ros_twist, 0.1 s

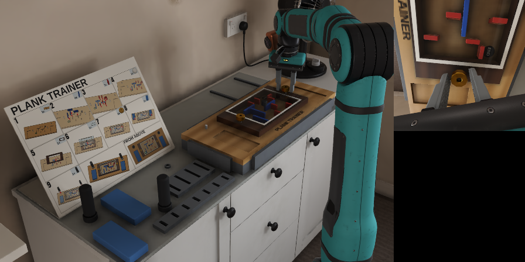R 644 -205 103, 0 -1 -100, 73 68 -1, 35. Camera -563 661 792, 79 -35 -50, -42 -91 -3

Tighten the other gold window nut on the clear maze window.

twist: {linear: {x: -0.009, y: -0.005, z: 0.010}, angular: {x: 0.02, y: 0.00, z: 2.00}}
gripper: {position: 0.035}
